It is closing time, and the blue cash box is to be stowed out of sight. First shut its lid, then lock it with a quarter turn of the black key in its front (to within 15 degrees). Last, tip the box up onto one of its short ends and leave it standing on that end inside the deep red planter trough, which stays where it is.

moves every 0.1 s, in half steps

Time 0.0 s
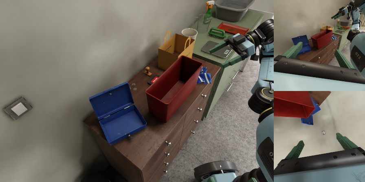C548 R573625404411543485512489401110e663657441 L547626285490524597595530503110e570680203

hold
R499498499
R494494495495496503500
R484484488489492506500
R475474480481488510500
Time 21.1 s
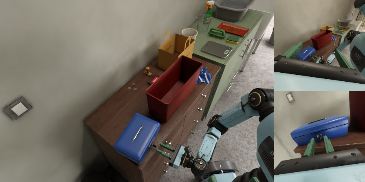C548 R507730352414500550550503586030e598735385 L547623285490524597595530503110e570677203

R500452500e497458500 L500450500e497452500
R500450500e497458500 L500450500e496450502
R500456500e500460500 L500456500e499456501
R500460500e501460499 L500460500e500460500
R501460499e501460499 L500460500e500460500
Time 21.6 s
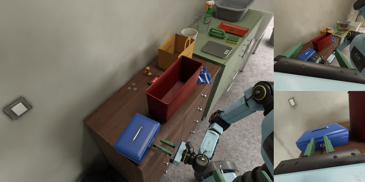C548 R507717352414500550550503586030e598724385 L547610285490524597595530503110e570665203

R500460500e500458500 L500460500e500460500
R500458500e500458500 L500460500e500460500
R500458500e500458500 L500460500e500460500
R500460500e500458500 L500460500e501460499
R500460500e500458500 L500458500e501458499
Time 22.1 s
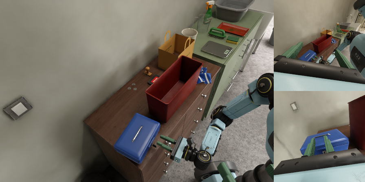C548 R507706352414500550550503586030e598712385 L547599285490524597595530503110e570653203

R500464500e500458500 L500464500e501462499
R500474500e501462499 L500474500e504472498
R500488500e501478499 L500488500
hold
L500500500
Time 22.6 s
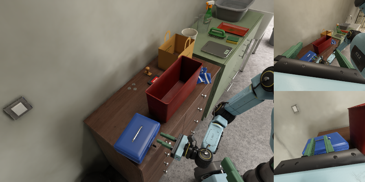C548 R507701352414500550550503586030e598705385 L547594285490524597595530503110e571648203

hold
hold
R496496499502490489500
R494494498506478478500
R496494496507474474500
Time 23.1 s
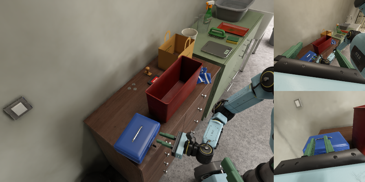C548 R506700352409508541541496591030e598704389 L547593285490524597595530503110e570648203

R497496495507474474500
R495494493507474474500
R494494495508474475500
R494494495507474477500e484478542
R496496496506474476500
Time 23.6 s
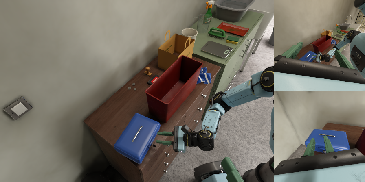C548 R505699350406527520516483597030e597700399 L547593285490524597595530503110e570648203

R494498498507474474500
R490500499507474474500
R485502502507472474500
R481506507507472474500
R477508511507474474500
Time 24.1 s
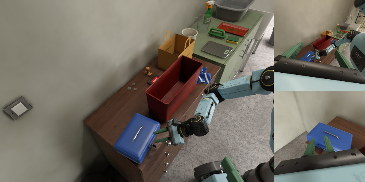C548 R501699351413549500487476596030e591692410 L547593285490524597595530503110e570648203

R472510513507474474500
R471510514507474474500
R470512516507474474500
R470512516507474474500
R473510516507474474500
